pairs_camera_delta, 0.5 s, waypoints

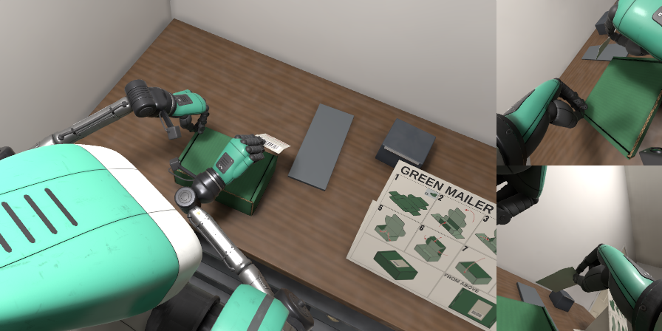R 29 -50 1127, 72 -22 66, 31 -74 -59, 0, tips 15 42 123, 17 52 125, 6 45 63, -10 42 56, -22 42 51. L -129 -95 1195, 4 47 88, -82 52 -24, 0, tips 14 -43 122, 24 -49 125, 6 -50 125, -10 -42 60, -22 -40 55. Base. Camera 1124, 5 -52 -85

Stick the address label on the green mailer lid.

R: position x=-92 y=+3 z=-13 rotation rx=+0.0 ry=+0.0 rz=-0.1 thumb thumb_x=+1 thumb_y=+9 thumb_z=-3 index index_x=+2 index_y=-11 index_z=-4 middle middle_x=+0 middle_y=-1 middle_z=+1 ring ring_x=+0 ring_y=+0 ring_z=+0 little little_x=+0 little_y=+0 little_z=+0 | L: position x=+1 y=+0 z=+1 rotation rx=+0.0 ry=+0.2 rz=+0.1 thumb thumb_x=-1 thumb_y=-1 thumb_z=+0 index index_x=+0 index_y=+1 index_z=+0 middle middle_x=+0 middle_y=+2 middle_z=-1 ring ring_x=+0 ring_y=+0 ring_z=-1 little little_x=+1 little_y=+0 little_z=+0 | base forward=+0 left=+0 turn_left=+0.0
